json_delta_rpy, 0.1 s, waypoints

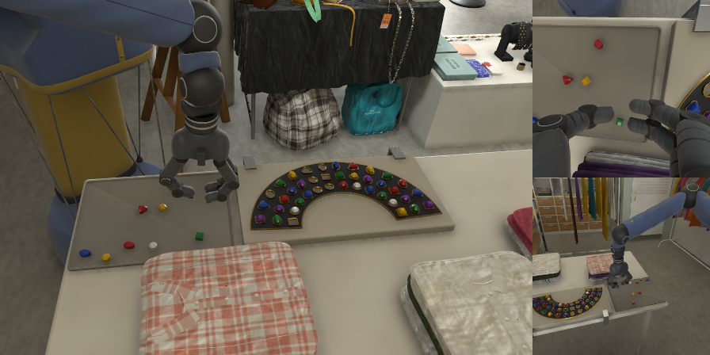R 758 -124 52, -4 -7 -100, 60 79 -8, 19, tips 0 -22 158, 15 20 160, -15 20 160. Base. Camera 1338 -530 725, -52 54 -66, 70 71 3

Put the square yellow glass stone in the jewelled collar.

{"arm": {"position": {"x": -63.4, "y": -42.9, "z": -25.0}, "rotation": {"roll": -2.7, "pitch": 2.2, "yaw": 9.8}, "thumb": {"thumb_x": 0.0, "thumb_y": 0.6, "thumb_z": 0.3}, "index": {"index_x": 0.0, "index_y": -0.8, "index_z": 0.2}, "middle": {"middle_x": 0.0, "middle_y": -0.5, "middle_z": 0.0}}}
